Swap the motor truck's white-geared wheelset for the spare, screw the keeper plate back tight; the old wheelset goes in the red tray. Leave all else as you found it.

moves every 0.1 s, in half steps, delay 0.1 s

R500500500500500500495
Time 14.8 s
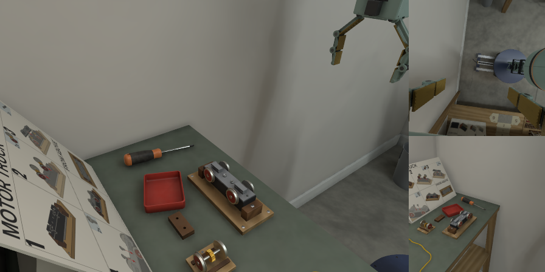C532 R621572463500600500557500418176e650377433

R488500496
R472502491499500502487
R448502483498498503500
R430502478498496506494
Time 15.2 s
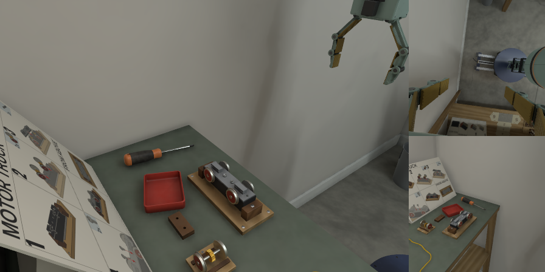C532 R617572462500600500557500418163e648377432

R425504475
R433504478498498506493
R437502478495498507500
R434502479494498508494
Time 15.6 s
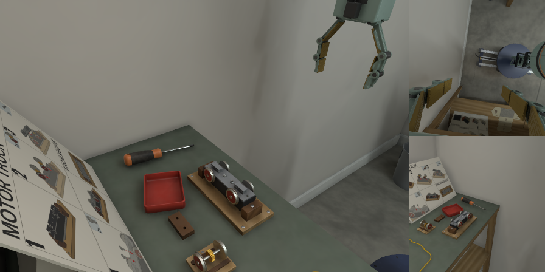C532 R601573456497600499559501419149e639380428

R430502478
R434504479497500508493
R437502478496500509500
R439502479496500509493
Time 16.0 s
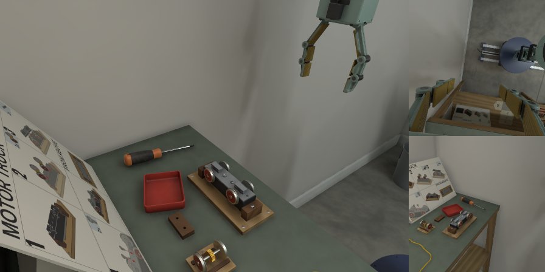C532 R589573452494600497559501419136e634381426

R434502479496500509500
R431502476496500509494
R432502479
R438502481495500507493
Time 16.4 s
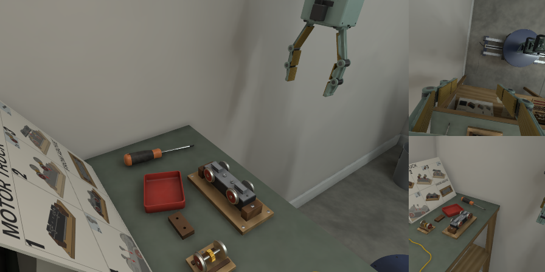C532 R574574448490599495559502419122e628384424

R436502480496500509500
R434502479495502511494
R431502476496502509500
R434502479496502509493
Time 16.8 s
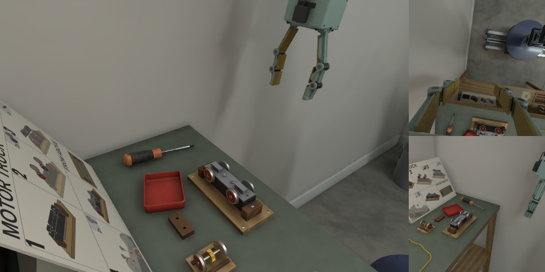C532 R561575443486599493558503419108e622387422

R438502481496502509500
R438500481494502508494
R432502479494502508500
R430502478496502509494
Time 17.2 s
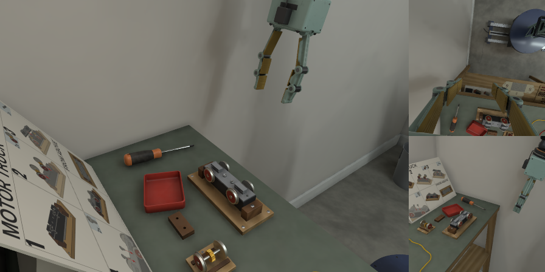C532 R547575439482598491557503418095e616390420

R433502478495502511500
R439500479495502511493
R438500481496502509500
R432502479496502509495
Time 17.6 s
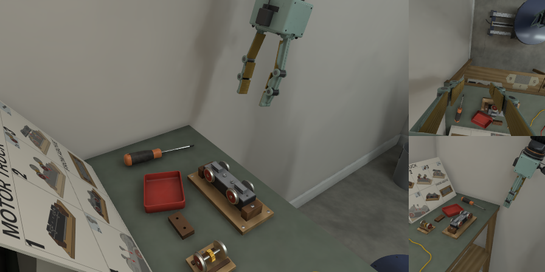C532 R533576434477597488555503417081e610393419

R430502478493502510500
R436502480493502510496
R438502481496504509500
R436502480496504509500
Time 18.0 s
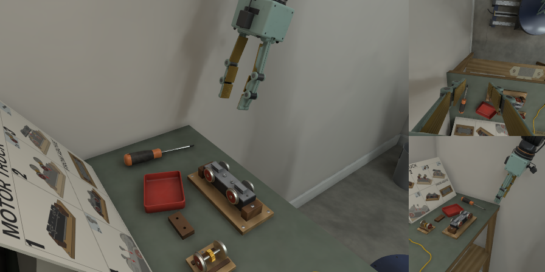C532 R519577430472595485554503416071e604398417

R434500479493504510500
R432502479493502510500
R433502478495502511500
R436502480495504511500
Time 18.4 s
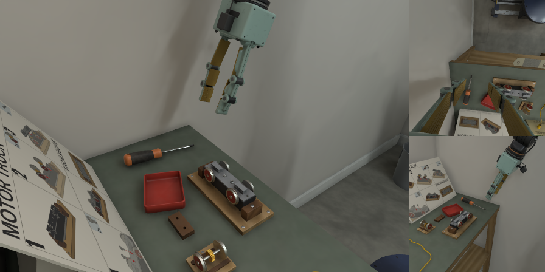C532 R505577425467593483552502415071e598402416

R438500481495504511500
R433502480495504511500
R432502479495504511500
R436502480493504510500
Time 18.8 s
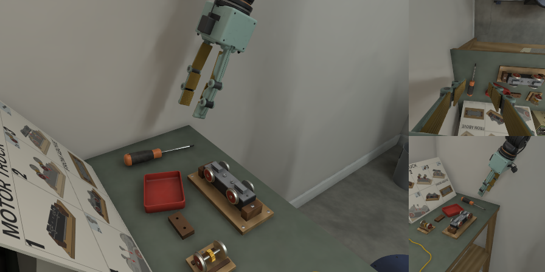C532 R491578421462590480549502413071e592407414

R435502482493504510500
R436500480495502511500
R434502479495502511500
R432500479495504511500
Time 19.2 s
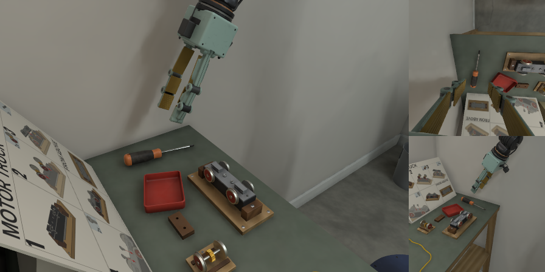C532 R478578416457587478548501412071e587413413

R433502480493504510500
R438504481493504510500
R449520486495504511500
R462544488
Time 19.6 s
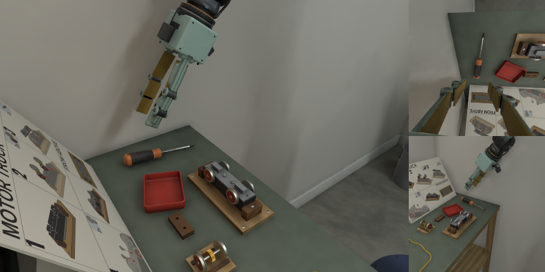C532 R464579412452584475545500411072e581419411

R476556493498502506500
R490548498
R499526502
hold
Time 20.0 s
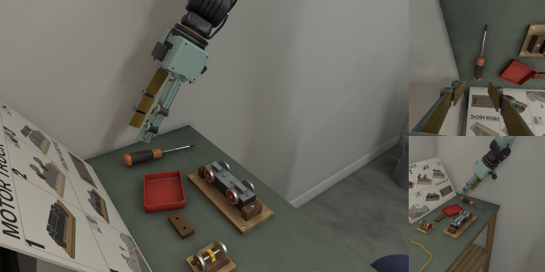C532 R460589411449582475544500410072e574427412

R500502500
hold
hold
hold
hold
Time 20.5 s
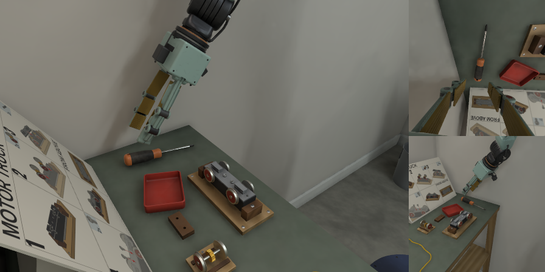C532 R460590411449582475544500410072e574428412

R500516500500500500496
R499532497500502500494
R498548496
R499550497499502502500
R500550500
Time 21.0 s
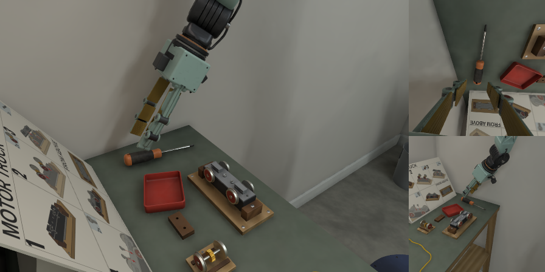C532 R460596410449582475544500410065e571432412

R500546500
R500538500
R500530500
R500516500
